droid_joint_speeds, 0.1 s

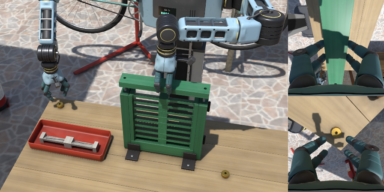R joints 79 100 -124 106 -103 46 -117, 266 -498 823, 0 0 -100, 62 -78 0, 42, tips 18 -29 131, 19 29 131, -19 28 131, -19 -29 131. L joints 100 19 -89 96 -80 92 77, 430 7 1116, 0 -1 -100, 100 0 0, 42, tips 18 29 130, 19 -30 131, -19 -30 131, -19 29 130. Torso joints 780. Base. Camera 1379 158 1987, -70 -17 -69, -22 98 -2

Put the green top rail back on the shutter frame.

[0.00, 0.00, 0.00, 0.00, 0.00, 0.00, 0.00, 0.63, 0.000, 0.000, 0.000, 0.000, 0.000, 0.000, 0.000, 0.000, 0.000, 0.000, 0.000, 0.000, -0.07, -0.01, -0.06, 0.01, -0.07, -0.07, 0.01, 0.75, 0.000, 0.000, 0.000, 0.000, 0.000, 0.000, 0.000, 0.000, 0.000, 0.000, 0.000, 0.000, 0.000, 0.000, 0.000, 0.00]
